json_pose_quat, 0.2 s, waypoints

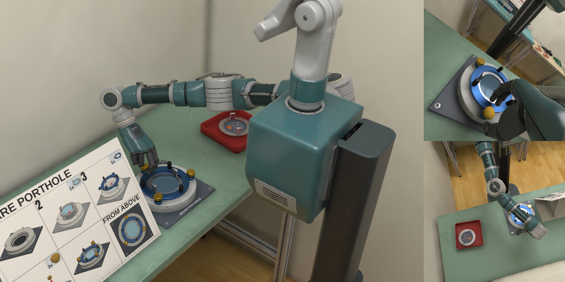R 559 -26 69, 0 1 -100, -99 12 0, 40, tips 15 19 124, 24 75 125, 6 74 125, -10 40 66, -21 39 59. Base. Camera -365 870 1112, 48 -64 -60, -78 -62 3
{"arm": {"position": [0.559, -0.026, 0.069], "rotation": [0.004, -0.665, 0.747, 0.002], "gripper": 0.040, "thumb": [0.015, 0.019, 0.124], "index": [0.024, 0.075, 0.125], "middle": [0.006, 0.074, 0.125], "ring": [-0.010, 0.040, 0.066], "little": [-0.021, 0.039, 0.059]}, "base": [0.000, 0.000, 0.000]}

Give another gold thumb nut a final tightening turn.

{"arm": {"position": [0.558, -0.026, 0.060], "rotation": [0.005, -0.665, 0.747, 0.000], "gripper": 0.041, "index": [0.023, 0.075, 0.125], "ring": [-0.010, 0.041, 0.065]}}
